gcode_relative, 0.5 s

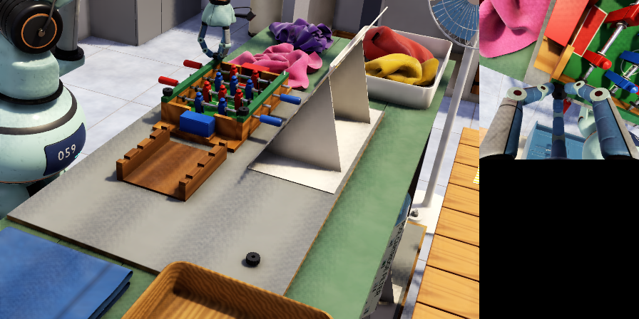R 195 491 105, 0 0 -100, -5 -100 0, 19, tips 0 -17 145, 15 9 146, -17 8 146. Base. Camera 885 -962 726, -32 79 -52, 91 41 6

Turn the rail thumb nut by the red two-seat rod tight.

G91 G1 X0.4 Y-0.4 Z0.3 A0.0 B0.0 C29.9 S24.4
M100 (thumb) 0.0 -9.5 3.3
M100 (index) 9.9 5.7 4.7
M100 (middle) -10.7 4.2 4.2
